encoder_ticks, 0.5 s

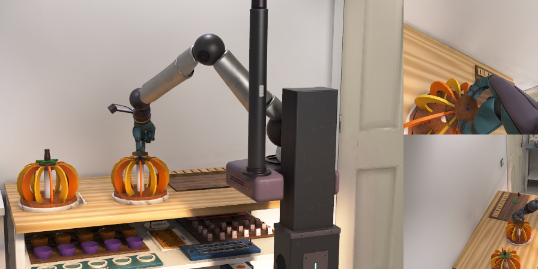R joints -73 44 -36 86 -16 43 80, 507 362 177, 2 0 -100, 94 -35 2, 50, tips 15 13 124, 24 77 126, 6 79 125, -10 41 60, -21 40 54. Torso joints 771. Base. Camera -1805 968 637, 93 -34 -17, -34 -94 0
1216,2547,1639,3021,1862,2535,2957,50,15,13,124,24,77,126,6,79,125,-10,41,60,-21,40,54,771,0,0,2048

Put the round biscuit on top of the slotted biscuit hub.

1216,2566,1640,3027,1864,2515,2970,36,15,19,124,24,73,126,6,77,125,-10,41,60,-21,40,53,771,0,0,2048
